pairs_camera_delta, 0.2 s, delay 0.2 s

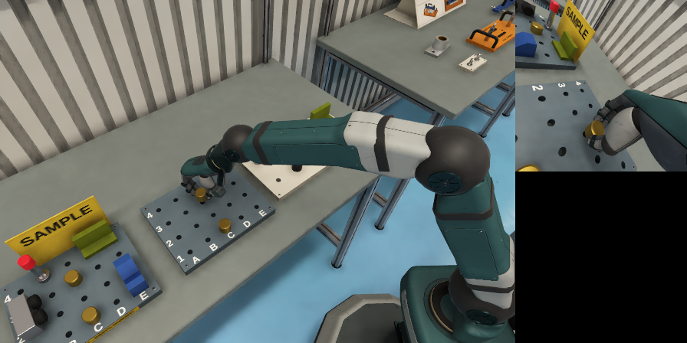R -142 52 836, 0 65 76, -90 -33 28, 22, tips 15 27 124, 24 65 125, 6 64 125. Base. Camera 733, 1 -65 -76

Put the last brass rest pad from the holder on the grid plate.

position x=-1 y=+3 z=+1 rotation rx=+0.1 ry=+0.0 rz=+0.1 grip=-15 thumb thumb_x=+2 thumb_y=+17 thumb_z=-5 index index_x=-1 index_y=-9 index_z=-3 middle middle_x=+0 middle_y=-9 middle_z=-4 | base forward=+0 left=+0 turn_left=+0.0
